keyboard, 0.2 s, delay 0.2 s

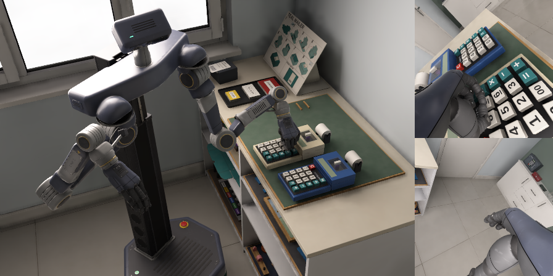R -310 1086 1088, 1 100 0, 80 -1 -60, 96, tips 15 -12 123, 21 106 124, 4 106 125, -13 107 122, -28 104 102. L 242 1360 1613, 1 100 -1, -33 1 94, 0, tips 17 -39 104, 21 -51 104, 7 -44 67, -10 -42 59, -21 -40 54. Base. Camera 1406, -4 62 78, 100 7 0

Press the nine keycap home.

R> d1 L> r13 w1 thumb 0 -1 0 index 0 1 -1 middle 0 0 -1 ring 0 -1 -1 little 0 -1 -1
